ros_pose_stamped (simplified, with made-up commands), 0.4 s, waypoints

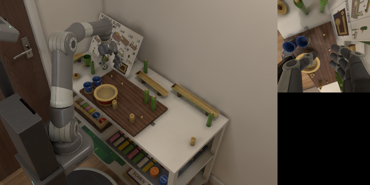R 583 276 177, 8 -4 -100, 92 -38 9, 43, tips 0 -34 176, 30 32 178, 0 32 179, -30 32 178. Base. Camera -287 -853 1371, 49 50 -71, 71 -70 0
pose: {position: {x: 0.5832, y: 0.2756, z: 0.1766}, orientation: {x: 0.831, y: 0.555, z: 0.023, w: 0.039}}
gripper: {position: 0.0433}
thumb: {thumb_x: 0.0000, thumb_y: -0.0342, thumb_z: 0.1758}
index: {index_x: 0.0303, index_y: 0.0316, index_z: 0.1781}
middle: {middle_x: 0.0000, middle_y: 0.0324, middle_z: 0.1786}
ring: {ring_x: -0.0303, ring_y: 0.0318, ring_z: 0.1780}
base: {forward: 0.0000, left: 0.0000, turn_left: 0.000}

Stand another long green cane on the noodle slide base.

pose: {position: {x: 0.5648, y: 0.4390, z: 0.1612}, orientation: {x: 0.830, y: 0.556, z: 0.025, w: 0.037}}
gripper: {position: 0.0434}
thumb: {thumb_x: 0.0000, thumb_y: -0.0338, thumb_z: 0.1757}
index: {index_x: 0.0303, index_y: 0.0320, index_z: 0.1781}
middle: {middle_x: 0.0000, middle_y: 0.0333, middle_z: 0.1786}
ring: {ring_x: -0.0303, ring_y: 0.0314, ring_z: 0.1780}
base: {forward: 0.0001, left: 0.0000, turn_left: 0.000}
